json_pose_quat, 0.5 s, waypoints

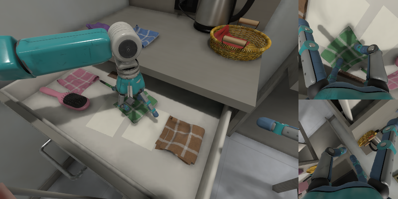R 345 -130 238, 77 18 -61, 59 15 79, 16, tips 0 -15 123, 96 0 109, 0 15 123, -96 0 108. L 381 250 41, 0 -1 -100, -99 12 0, 44, tips 0 28 123, 96 0 109, 0 -29 123, -94 0 111. Base. Head 31 49. Camera 143 41 411, 56 34 -75, 52 -85 0
{"right": {"position": [0.345, -0.130, 0.238], "rotation": [0.274, 0.554, 0.706, 0.346], "gripper": 0.016, "thumb": [0.000, -0.015, 0.123], "index": [0.096, 0.000, 0.109], "middle": [0.000, 0.015, 0.123], "ring": [-0.096, 0.000, 0.108]}, "left": {"position": [0.381, 0.250, 0.041], "rotation": [0.002, 0.662, -0.749, 0.005], "gripper": 0.044, "thumb": [0.000, 0.028, 0.123], "index": [0.096, 0.000, 0.109], "middle": [0.000, -0.029, 0.123], "ring": [-0.094, 0.000, 0.111]}, "base": [0.000, 0.000, 0.000], "head": [0.548, 0.849]}

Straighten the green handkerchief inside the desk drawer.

{"right": {"index": [0.097, 0.000, 0.109], "ring": [-0.097, 0.000, 0.109]}, "left": {"position": [0.373, 0.269, 0.102], "rotation": [-0.048, 0.672, -0.737, 0.052], "thumb": [0.000, 0.029, 0.123], "ring": [-0.096, 0.000, 0.108]}, "head": [0.546, 0.846]}
